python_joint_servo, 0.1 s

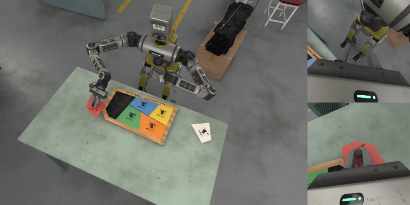R joints 88 48 -84 100 -133 71 65, 610 -240 96, 74 -10 -67, -13 -99 0, 21. L joints 79 48 -57 121 -39 95 -59, 235 105 173, -58 -42 -69, -59 81 0, 50. Torso joints 286. Base. Camera 1137 324 1293, -51 -15 -85, -38 92 7
right.servo_j([1.528, 0.844, -1.460, 1.747, -2.329, 1.243, 1.134])
right.gripper.move(0.021)
left.servo_j([1.387, 0.846, -0.987, 2.113, -0.682, 1.663, -1.034])
left.gripper.move(0.050)
torso.move(0.286)
base.move(0.000, 0.000, 0.000)

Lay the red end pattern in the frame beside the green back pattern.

right.servo_j([1.563, 0.741, -1.503, 1.824, -2.371, 1.404, 1.333])
right.gripper.move(0.000)
left.servo_j([1.391, 0.846, -0.985, 2.112, -0.679, 1.664, -1.031])
torso.move(0.284)
